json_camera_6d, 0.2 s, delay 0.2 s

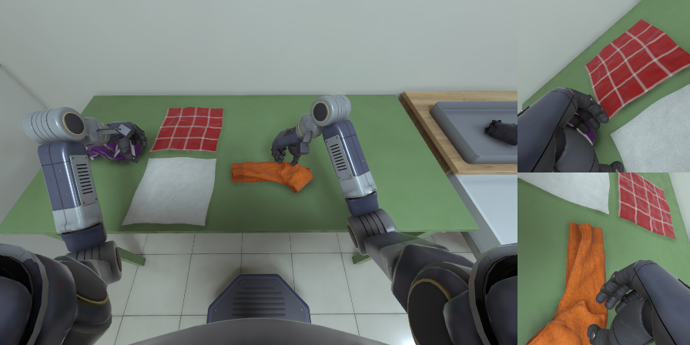R 92 -38 658, 16 62 77, -87 -29 41, 28, tips 15 25 124, 21 68 125, 4 68 125, -13 68 122, -27 71 109. L -374 -68 622, 0 56 83, 0 83 -56, 52, tips 15 -14 124, 21 -80 125, 4 -80 125, -13 -81 122, -27 -83 109. Base. Head 0 56. Camera 1411, 0 -56 -83
{"right": {"position": [0.092, -0.038, 0.658], "rotation": [-0.472, 0.734, -0.488, -0.868, -0.287, 0.406], "gripper": 0.028, "thumb": [0.015, 0.025, 0.124], "index": [0.021, 0.068, 0.125], "middle": [0.004, 0.068, 0.125], "ring": [-0.013, 0.068, 0.122], "little": [-0.027, 0.071, 0.109]}, "left": {"position": [-0.374, -0.068, 0.622], "rotation": [1.000, -0.001, -0.004, -0.002, 0.829, -0.560], "gripper": 0.052, "thumb": [0.015, -0.014, 0.124], "index": [0.021, -0.080, 0.125], "middle": [0.004, -0.080, 0.125], "ring": [-0.013, -0.081, 0.122], "little": [-0.027, -0.083, 0.109]}, "base": [0.000, 0.000, 0.000], "head": [-0.001, 0.978]}

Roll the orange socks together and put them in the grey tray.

{"right": {"position": [0.105, -0.034, 0.649], "rotation": [-0.472, 0.733, -0.491, -0.882, -0.385, 0.272], "gripper": 0.029, "thumb": [0.015, 0.025, 0.124], "index": [0.021, 0.068, 0.126], "middle": [0.004, 0.068, 0.125], "ring": [-0.013, 0.068, 0.122], "little": [-0.027, 0.071, 0.109]}, "left": {"position": [-0.374, -0.068, 0.622], "rotation": [1.000, 0.000, -0.004, -0.002, 0.829, -0.560], "gripper": 0.052, "thumb": [0.015, -0.013, 0.124], "index": [0.021, -0.081, 0.124], "middle": [0.004, -0.081, 0.125], "ring": [-0.013, -0.081, 0.121], "little": [-0.027, -0.083, 0.109]}, "base": [0.000, 0.000, 0.000], "head": [-0.001, 0.978]}
